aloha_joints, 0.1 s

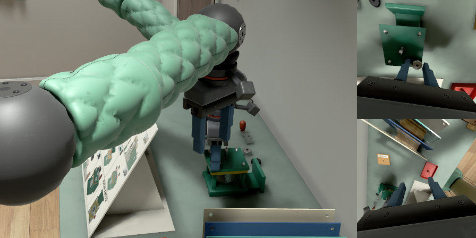R joints 100 37 -99 101 -83 85 113, 789 -112 312, 0 0 -100, -77 -64 0, 58. L joints 86 36 -104 91 86 -74 -129, 841 161 97, 0 0 -100, -8 -100 0, 33. Torso joints 743. Camera 646 -1041 845, 8 88 -46, 100 -7 2
[1.507, 0.634, -1.815, 1.585, 1.503, -1.285, -2.258, 0.30, 1.740, 0.648, -1.727, 1.766, -1.454, 1.488, 1.976, 0.53, 0.743]

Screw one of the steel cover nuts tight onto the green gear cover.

[1.508, 0.634, -1.814, 1.583, 1.508, -1.286, -2.285, 0.31, 1.741, 0.648, -1.727, 1.767, -1.454, 1.488, 1.976, 0.53, 0.743]
